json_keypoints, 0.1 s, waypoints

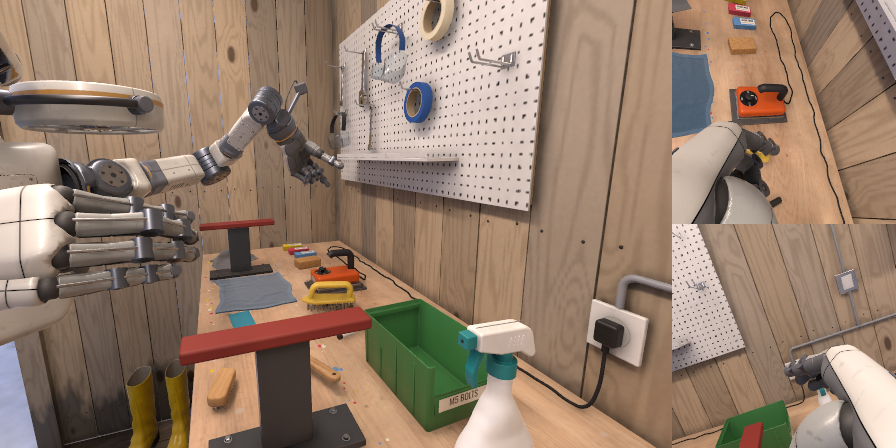R 450 -33 1267, -12 91 -41, 89 27 35, 96, tips 15 -12 123, 21 106 124, 4 106 125, -13 107 122, -28 104 102. L 371 541 1293, 74 31 -60, 63 -65 43, 72, tips 15 12 123, 15 -105 124, 6 -43 74, -10 -40 66, -22 -39 60. Camera 745 -219 1342, -42 88 -20, 90 43 -2
{"right": {"points": [464.3, -141.3, 1315.5, 398.2, -48.5, 1246.3, 502.0, -16.7, 1287.2], "thumb": [14.9, -12.0, 123.1], "index": [21.1, 105.6, 124.2], "middle": [3.9, 106.3, 125.3], "ring": [-12.6, 106.7, 121.6], "little": [-28.2, 104.3, 102.2]}, "left": {"points": [282.9, 502.8, 1364.7, 400.1, 510.7, 1312.6, 342.8, 570.3, 1273.3], "thumb": [15.1, 12.3, 123.0], "index": [15.4, -105.3, 123.8], "middle": [6.0, -43.4, 74.1], "ring": [-10.3, -40.2, 66.4], "little": [-21.7, -38.9, 59.5]}}

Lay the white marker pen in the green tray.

{"right": {"points": [464.5, -141.5, 1315.3, 398.4, -48.6, 1246.2, 502.3, -16.8, 1287.0]}, "left": {"points": [303.9, 532.2, 1298.1, 414.2, 542.8, 1233.1, 347.6, 591.6, 1192.8], "thumb": [15.0, 12.0, 123.1], "index": [15.8, -105.6, 124.2], "middle": [6.0, -43.4, 74.0], "ring": [-10.4, -40.3, 67.0], "little": [-21.5, -38.9, 59.3]}}
